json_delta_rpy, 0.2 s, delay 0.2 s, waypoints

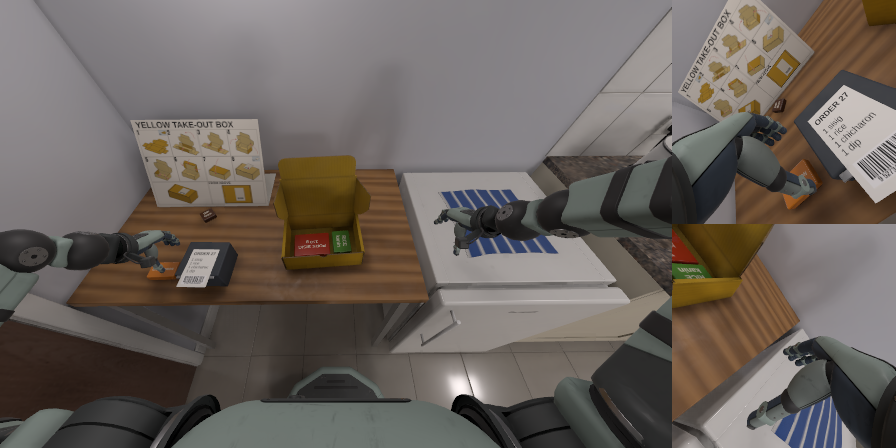R 467 -288 158, 0 0 -100, 99 17 0, 81, tips 13 -11 103, 18 88 105, 4 90 106, -11 90 103. L 438 454 106, -2 -1 -100, -100 -4 2, 70, tips 12 2 104, 18 -81 105, 4 -80 105, -11 -81 102. Base. Head 0 52. Camera 129 2 635, 62 0 -78, 0 -100 0

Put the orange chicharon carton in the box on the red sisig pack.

{"right": {"position": {"x": -0.4, "y": -0.6, "z": 0.2}, "rotation": {"roll": -0.1, "pitch": 0.0, "yaw": 0.0}, "thumb": {"thumb_x": 0.5, "thumb_y": 0.2, "thumb_z": -0.5}, "index": {"index_x": -0.6, "index_y": 1.5, "index_z": -1.3}, "middle": {"middle_x": 0.0, "middle_y": 0.2, "middle_z": 0.0}, "ring": {"ring_x": 0.1, "ring_y": 0.0, "ring_z": 0.0}}, "left": {"position": {"x": -1.7, "y": 43.1, "z": -11.1}, "rotation": {"roll": 0.4, "pitch": 0.8, "yaw": 0.3}, "thumb": {"thumb_x": 0.1, "thumb_y": 0.0, "thumb_z": 0.0}, "index": {"index_x": 0.1, "index_y": 0.0, "index_z": 0.2}, "middle": {"middle_x": 0.0, "middle_y": 0.6, "middle_z": 0.0}, "ring": {"ring_x": 0.0, "ring_y": -0.4, "ring_z": 0.0}}, "base": {"forward": 0.0, "left": -0.1, "turn_left": 0.0}, "head": {"pan": -0.1, "tilt": -0.2}}
